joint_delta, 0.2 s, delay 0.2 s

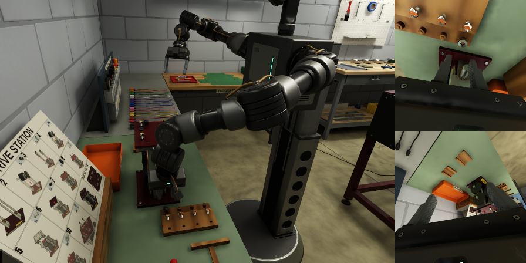R joints 119 70 -99 125 -70 19 95, 455 -333 1122, 25 40 -88, -85 53 0, 100. L joints 86 38 -113 73 -52 20 38, 589 303 842, -1 -35 -94, 100 -1 0, 34. Torso joints 764. Camera 667 950 1394, -24 -87 -43, -97 24 4

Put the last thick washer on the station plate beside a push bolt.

L469489500473522494488500
